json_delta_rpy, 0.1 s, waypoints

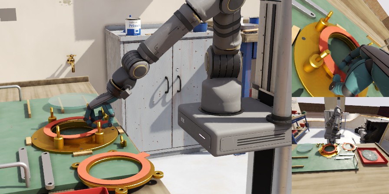R 476 55 47, 1 2 -100, 89 -46 0, 8, tips 14 24 91, 15 52 92, 5 38 53. Base. Camera 677 1174 476, -28 -92 -29, -96 29 -1

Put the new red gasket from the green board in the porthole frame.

{"arm": {"position": {"x": -0.2, "y": 0.0, "z": -6.2}, "grip": 0.11, "thumb": {"thumb_x": 0.0, "thumb_y": -1.6, "thumb_z": 0.1}, "index": {"index_x": -0.2, "index_y": 1.4, "index_z": -0.1}, "middle": {"middle_x": 0.0, "middle_y": 0.0, "middle_z": -0.1}}}
